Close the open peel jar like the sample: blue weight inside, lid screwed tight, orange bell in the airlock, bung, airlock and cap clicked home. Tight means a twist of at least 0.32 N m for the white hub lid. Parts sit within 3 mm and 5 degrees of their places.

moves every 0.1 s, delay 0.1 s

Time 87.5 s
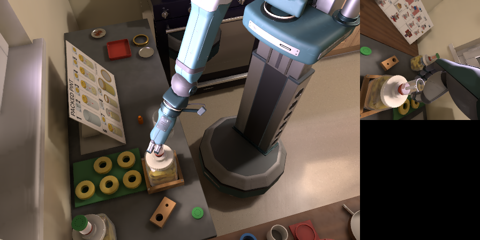C555 R477699365476596512454499411029t512523624i524567626m506567625e530570415

R500510501
R501509501
Rt505511498
hold
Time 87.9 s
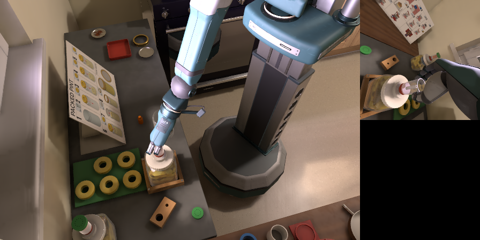C555 R476702365476596512454499411029t510523624i524567625m506567624e529572414

hold
R500503501t507520495i498491497m500491497
R500501502t508532489i498485495m500486494
Rt509536486i497482494m500483493
R500502501
R501504501t509535487i497481494
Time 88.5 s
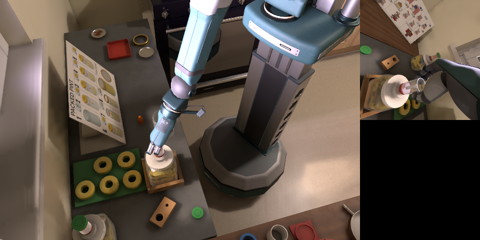C555 R476701365476596512454499411027t510525624i525567625m506567624e529572414

R501507501
R500509501
R500511501
R500514501
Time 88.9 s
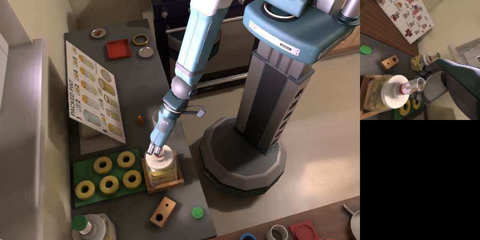C555 R477702365475596511454499411027t510525624i525567625m506566624e529573414

R501515501
R501517502
R502518502
R501516501
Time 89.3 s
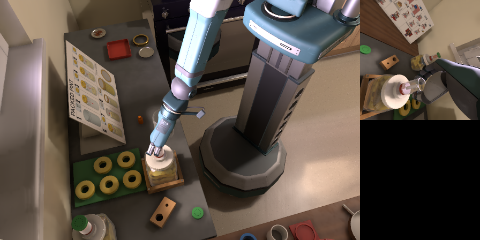C555 R476703365475596511454498411027t510525624i525567625m506566624e528574413

R502513501
R502508500
R502503500
R502502500
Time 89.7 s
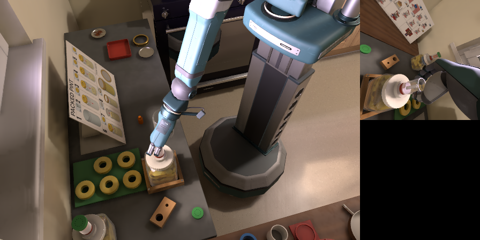C555 R476704365475596511454498411027t510525624i525566625m506566624e528574413

Rt508536486i496483494m499485494
hold
hold
R501500501t508533488i498484495m500486495
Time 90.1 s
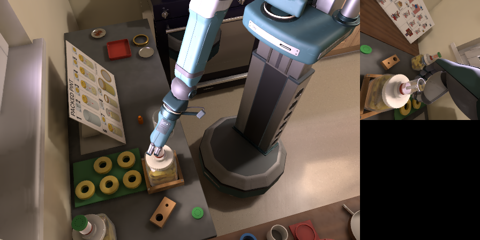C555 R476703365476596512454499411027t509525624i524567625m506566624e528573414

R501497501t508526492i499488497m500489497
Rt507521495i499490498m500491498
Rt506517496i498492498m500493498
R500498500t505515497i498492498m500494498
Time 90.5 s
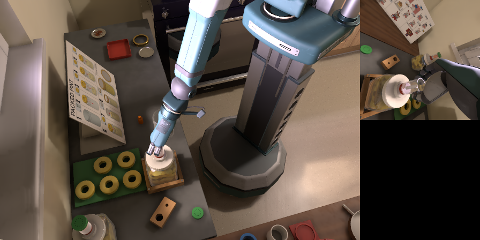C555 R477703365476596512454499411028t511524624i525567625m506567625e529573414

Rt504513497i499493498
Rt504512497m500495498
Rt504512498i499495499
R501500500t504511498m500496499
Rt503511498
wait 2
Rt503510498i499496499m500496499
Rt501504500i500498500m500499500
Rt500499500i500501500m500501500
Rt500497500i500503500m500503500
Rt500496500i500505500m500505500
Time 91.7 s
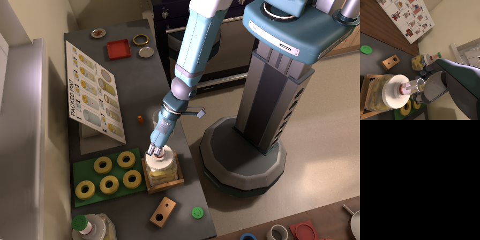C555 R477703365476596512454499411032t510521624i524568626m506568625e529573414

Rt503492500i500509500m500510500
Rt504495500
Rt504498500
Rm501501500
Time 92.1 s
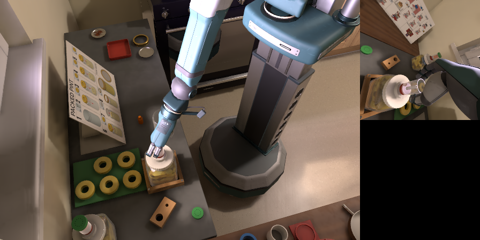C555 R477703365476596512454500411047t513515624i524577626m506577625e529573414

hold
R500499500t501498500i499503500m500503500
R499491501t501492500i499508500m500508500
R500481501t501493500
R500474501i500505500
R500473500t500498500
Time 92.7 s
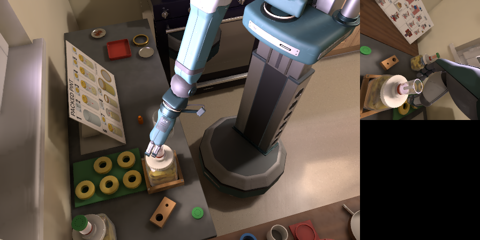C555 R477699365476596512454499411059t515510624i523584626m506584625e530570415

R500482500
R500493500
hold
hold
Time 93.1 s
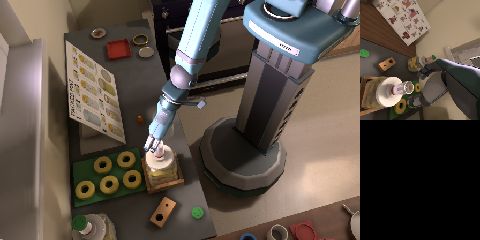C555 R477691365476596512454499411062t515508624i524585626m506585625e533564418

hold
Rt500496501i499505501m499491498
Rt500489500i496512500m498474485
Rt500484499i494517499m499464467
Rt501484498i494514498m501469456
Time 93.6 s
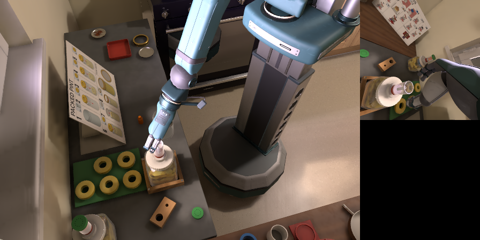C555 R477691365476596512454500411064t515504625i522591626m505574621e533564418

Rt500489498i495508498m502484466
Ri497503499m501495482
Rm500499494
Rm500500497
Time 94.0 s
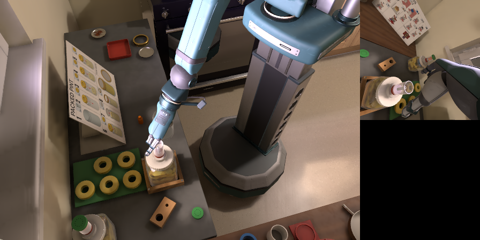C555 R477691365476596512454500411071t515488623i516605624m506544577e533564418

hold
Rm500500499
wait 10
R497501505499503499500t500510501i500494501
R494502510497507498500t500517501i500487501
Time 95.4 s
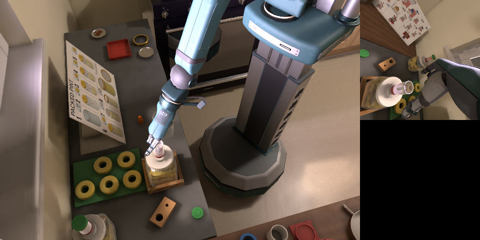C555 R477691365476596512454499411071t515488623i515604624m506544574e533564418

R490503515494511498500t500516501i500488501
R488503519493513497500t500514500i500492499
R486504523492515496500t500514500i500492499
R486504524492516496500t500514500i500490499
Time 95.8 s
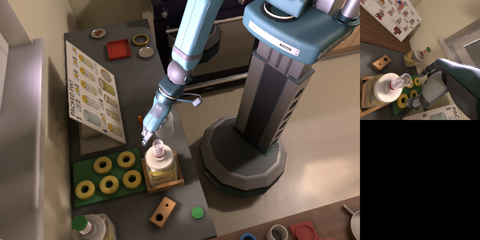C555 R473693372482598507439495421045t515507624i515590626m506544574e530565420

R486504525492516497500t500512500i500488500
R486503525491516497500t500510500i500488500
R487503525491516497500t500508500i500488500
R487502525491515497500t500498500i500499500
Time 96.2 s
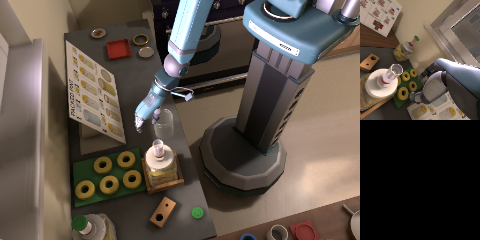C555 R467694382488599498422489439023t515522624i515575625m506544574e526566425

R487502526491516497500t500503499i500495499m500500498
R488502527491516497500t500499500i500499500m500500501
R490501527491515498500t500504500i500494500m500500499
R491500527491515498500i500498501m500500501
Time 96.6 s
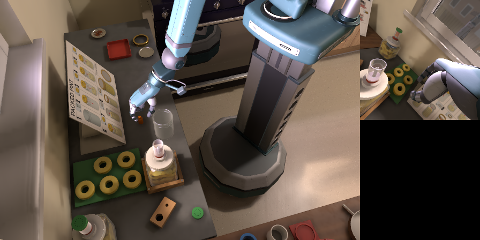C555 R462695392491599487409486460019t515523624i515571625m506543574e522566430

R492500528491515498500t500502500i500499500
R492500528491515498500t500506499i500494499m500500498
R494501528490515498500t500501500i500497500m500500501
R494501528490516498500t500504499i500494499m500500499
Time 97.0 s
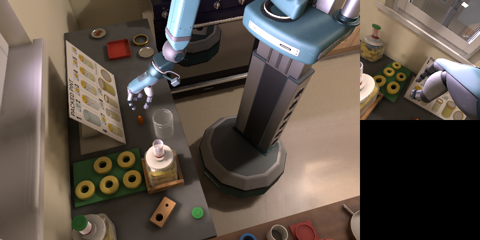C555 R459695403490596475403485483013t515528624i516567625m506543573e520566435

R495501529490515499500t500498501i500502501m500500502
R496502529490515499500
R497507530490515499500t500497501
R498512530490515499500
